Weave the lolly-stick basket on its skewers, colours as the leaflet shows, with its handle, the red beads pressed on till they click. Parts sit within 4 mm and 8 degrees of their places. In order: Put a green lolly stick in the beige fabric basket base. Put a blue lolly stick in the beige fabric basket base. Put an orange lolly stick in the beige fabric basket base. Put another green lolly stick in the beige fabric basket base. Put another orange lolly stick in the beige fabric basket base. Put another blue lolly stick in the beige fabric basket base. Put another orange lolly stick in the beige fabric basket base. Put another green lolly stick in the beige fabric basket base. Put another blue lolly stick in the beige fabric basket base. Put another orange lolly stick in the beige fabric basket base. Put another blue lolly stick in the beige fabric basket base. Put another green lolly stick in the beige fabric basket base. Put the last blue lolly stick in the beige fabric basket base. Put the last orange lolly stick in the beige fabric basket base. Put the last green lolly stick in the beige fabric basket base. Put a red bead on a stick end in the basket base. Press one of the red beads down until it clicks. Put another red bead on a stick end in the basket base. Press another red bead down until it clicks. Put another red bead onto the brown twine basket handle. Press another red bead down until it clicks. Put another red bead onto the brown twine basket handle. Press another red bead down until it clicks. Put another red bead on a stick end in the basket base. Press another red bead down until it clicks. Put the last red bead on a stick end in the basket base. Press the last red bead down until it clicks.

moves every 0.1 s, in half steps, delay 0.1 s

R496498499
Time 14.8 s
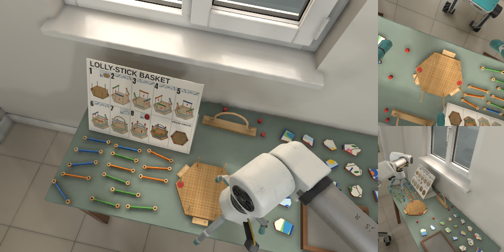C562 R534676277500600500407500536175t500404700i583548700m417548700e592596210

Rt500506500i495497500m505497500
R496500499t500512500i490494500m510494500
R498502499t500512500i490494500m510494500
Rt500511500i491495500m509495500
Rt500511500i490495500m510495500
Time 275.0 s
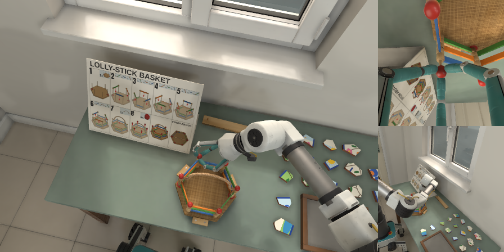C562 R522713333452587514434475429013t500487698i512507699m489507699e602644247

R500500500
R499504502
R499508502
R497510501
R498510499
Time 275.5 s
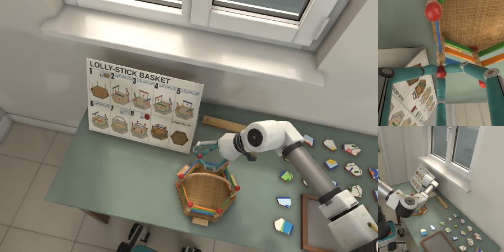C562 R522714334452587514434475429013t500487698i512507699m489507699e602644247

R498510499
R498510499
R498510499
hold
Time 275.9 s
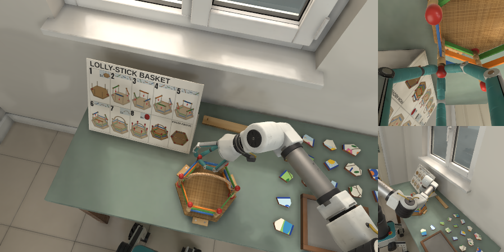C562 R522716334452587514434475429014t500487698i512507699m489507699e601645247

hold
hold
R498502499t500504499i492495497m508497497
Rt500501500i497498499m503499499
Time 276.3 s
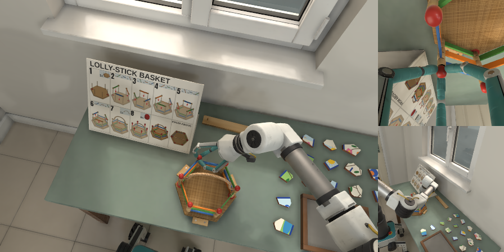C562 R522717334452587514434475429014t500488698i511507699m489507699e601645247

Rt500499500i501500500m499500500
R496498499t500499500i501500500m499500500
Rt500498500i502501500m499501500
R496494499501500498500t500497500i502501500m499501500
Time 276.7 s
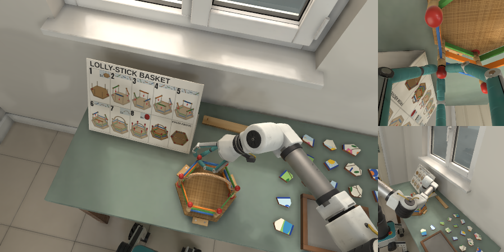C562 R522717334452587514434475429018t500486698i513508699m486508700e601645247

R496490499496500486500t500497500i503501500m498502500
R494484500493500472500i503501500m497502500
R489484501490500461500t500498501
R487486502488500456500t500498501
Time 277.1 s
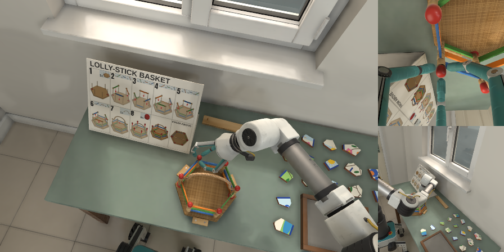C562 R522716333462592511432480430025t500482699i516509699m484510700e600642253

R484488503486500453500t500498501m499500500
R484490503486500453500
R482492504486500453500
R484494503488500456500
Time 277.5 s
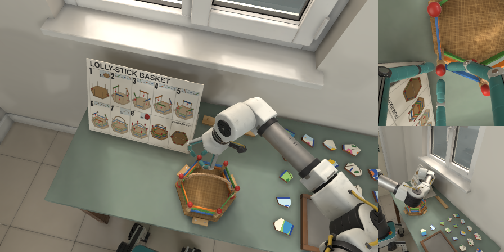C562 R522715334486599504428493431026t500481700i517510699m483510700e594638267

R489494502492500468500
hold
hold
R499498497499500497500
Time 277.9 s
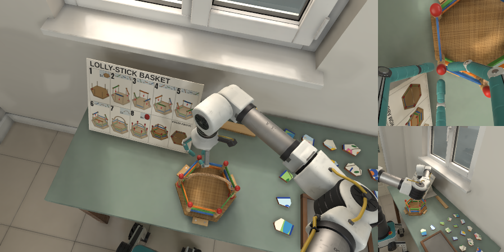C562 R522715334500600501428500431026t500481700i517510699m483510700e589636275

hold
hold
R496496499t500505500i496498500m504497500
R497490497
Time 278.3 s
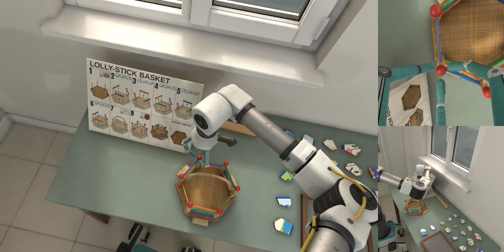C562 R522715334500600500428500431024t500482700i516509699m484509700e588636275

R497488497t500506500i496498500m504498500
R498486499t500505500i496498500m505498500
R498488499t500505500i496498500m505498500
R498490499t500506500i496498500m504497500
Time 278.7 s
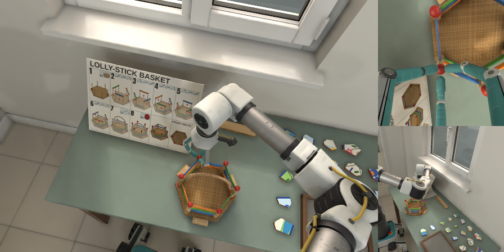C562 R522713334500600500428500431010t500490700i510506699m490506700e589636275

R496492499t500505500i496498500m504497500
R496492499t500506500i496498500m504497500
R496496499i496498500m505498500
R498502499i496497500m505498499
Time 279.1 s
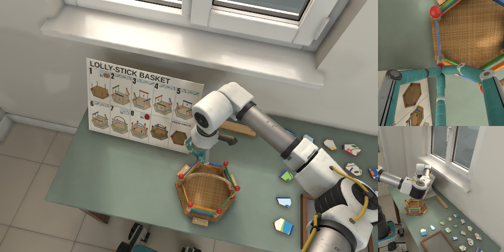C562 R521712334500600500428500431000t500495700i506504700m494504700e589635276

R498508499i499499500m502499499
R498512499t500507497i494496497m507495497
R496514499t500509497i491494496m510494496
R497518497t500509497m511493496
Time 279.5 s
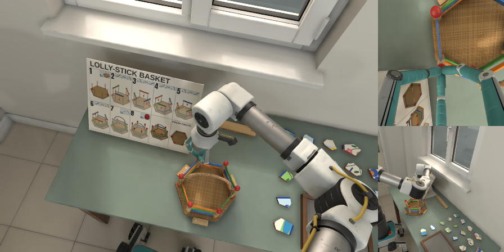C562 R522713334500600501428500431000t500496700i506505700m495504700e589635276

R497522497
hold
hold
R496508499
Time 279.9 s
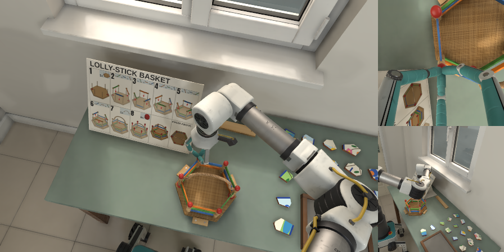C562 R522713334500600501428501431000t500496700i506504700m495504700e589636276

R496494499t500505498i494496497m506495497
R496478499t500494499i504501499m496501498
R496458499t500483500i512506500m487507500
R496434499t500482500i514508500m485508500
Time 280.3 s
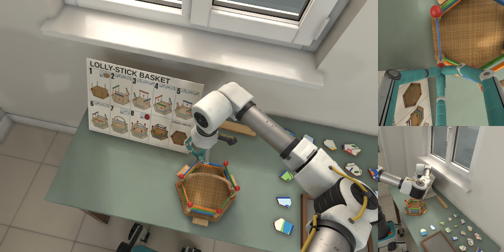C562 R521711334500600500428500431011t500488699i510506699m490506699e589635276

R497416497i510506501e513456506
R498404499
R498400499m499501500
R498410499
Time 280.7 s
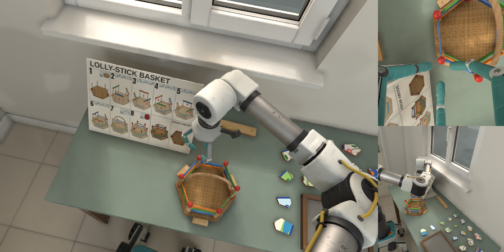C562 R521697334500600501428500431034t500477699i520512700m480512699e590628278

R497424497
R497450497
hold
R498490499
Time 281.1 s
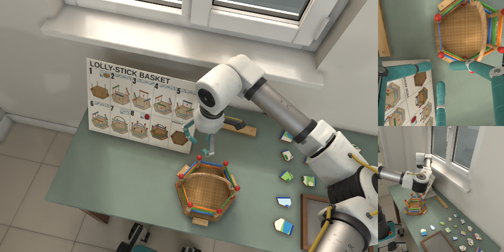C562 R521688334500600501428500431034t500477699i520512700m480512699e591623279

R498494499
hold
hold
hold
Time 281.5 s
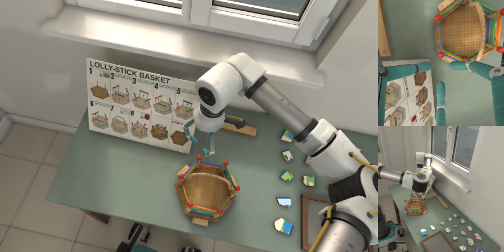C562 R521687334500600500428500431034t500477699i520512700m480512699e591623279

hold
hold
hold
hold
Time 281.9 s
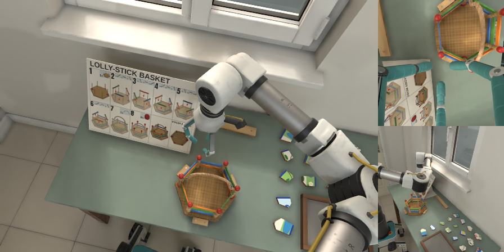C562 R521687334500600500428500431034t500477699i520512700m480512699e591623279

hold
hold
hold
hold
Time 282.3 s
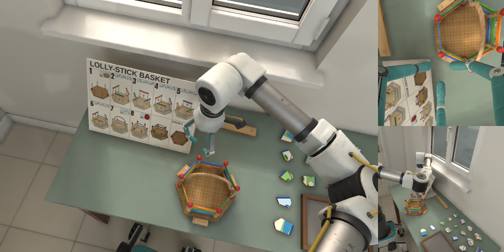C562 R521687334500600500428500431034t500477699i520512700m480512699e591623279

done
